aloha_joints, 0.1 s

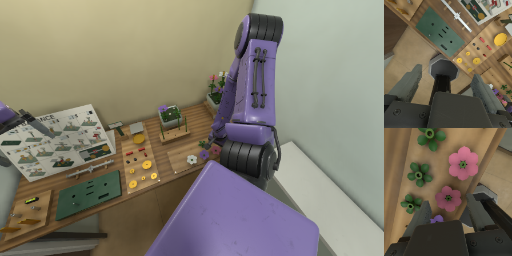R joints 151 44 -45 135 33 15 -9, 204 -461 54, 0 -9 -100, -100 0 0, 68. L joints 141 -7 29 62 16 -96 58, 565 38 404, 0 0 -100, 0 -100 0, 94. Torso joints 830. Base. Head -55 52. Camera 94 -61 730, 35 -50 -79, -82 -58 0
[2.461, -0.126, 0.502, 1.089, 0.284, -1.673, 1.017, 1.00, 2.633, 0.770, -0.784, 2.358, 0.570, 0.258, -0.156, 0.72, 0.830, 0.000, 0.000, 0.000, -0.958, 0.911]

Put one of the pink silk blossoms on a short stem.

[2.459, -0.127, 0.502, 1.086, 0.284, -1.675, 1.017, 1.00, 2.611, 0.802, -0.765, 2.339, 0.564, 0.279, -0.158, 0.72, 0.830, 0.000, 0.000, 0.000, -0.956, 0.911]
